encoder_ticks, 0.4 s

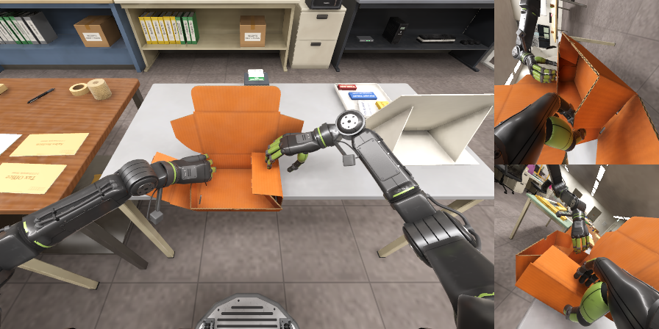R joints 43 30 -34 81 94 -78 -64, 500 -103 872, 2 31 -95, 1 95 31, 52, tips 15 14 124, 21 82 125, 4 80 124, -12 80 121, -28 82 109. L joints 36 51 -54 114 49 -37 -47, 501 139 846, 70 2 -71, -5 100 -2, 6, tips 18 -35 124, 20 -57 126, 6 -55 126, -12 -46 118, -28 -54 110. Torso joints 399. Base. Head 0 50. Camera 97 0 1364, 64 0 -77, 0 -100 0
2538,2392,1660,2971,3117,1157,1325,52,15,14,124,21,82,125,4,80,124,-12,80,121,-28,82,109,2452,2633,1430,3339,2601,1632,1513,6,18,-35,124,20,-57,126,6,-55,126,-12,-46,118,-28,-54,110,399,0,0,2048,2048,2618

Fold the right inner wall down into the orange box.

2536,2390,1651,2963,3106,1156,1324,48,15,14,124,21,76,125,3,79,127,-12,80,121,-28,82,109,2454,2671,1428,3353,2649,1643,1497,30,15,-24,124,21,-70,125,5,-70,125,-12,-70,121,-27,-72,109,399,0,0,2048,2049,2617
